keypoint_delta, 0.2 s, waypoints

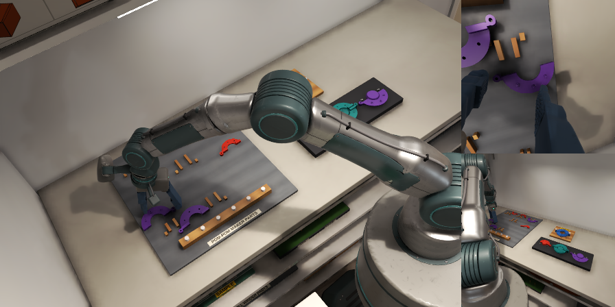R -345 1031 639, -21 98 -4, -97 -21 -14, 76. Base. Camera 1074, -9 78 61, 99 11 0

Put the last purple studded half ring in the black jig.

R499507501500500500500500500 B500500500
